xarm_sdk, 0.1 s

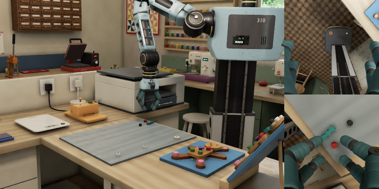R 112 -430 87, 1 0 -100, 22 -98 0, 25, tips 18 -21 131, 19 21 131, -19 21 131, -19 -21 131. L 396 112 400, 0 0 -100, 0 -100 0, 112, tips 19 66 131, 19 -66 131, -19 -66 131, -19 66 131. Base. Camera 1587 -415 455, -98 -3 -21, -3 100 2
right.set_servo_cartesian([112.2, -430.0, 87.1, 179.9, -0.3, 12.8])
right.set_gripper_position(193)
right.move_thumb(18.4, -20.9, 130.6)
right.move_index(18.6, 20.7, 130.9)
right.move_middle(-18.6, 20.9, 130.7)
right.move_ring(-18.6, -21.0, 130.8)
left.set_servo_cartesian([395.8, 112.2, 399.6, 180.0, 0.1, 0.1])
left.set_gripper_position(850)
left.move_thumb(18.6, 66.1, 131.0)
left.move_index(18.6, -66.2, 131.0)
left.move_middle(-18.6, -66.1, 131.0)
left.move_ring(-18.6, 66.2, 131.0)
base.move(0.0, 0.0, 0.0)

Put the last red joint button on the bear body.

right.set_servo_cartesian([70.7, -444.9, 63.8, 180.1, 0.2, 8.3])
right.set_gripper_position(191)
right.move_index(18.6, 20.8, 130.9)
right.move_middle(-18.6, 20.9, 130.6)
right.move_ring(-18.6, -21.1, 130.7)
left.set_servo_cartesian([395.8, 111.7, 399.7, 180.0, 0.1, 0.1])
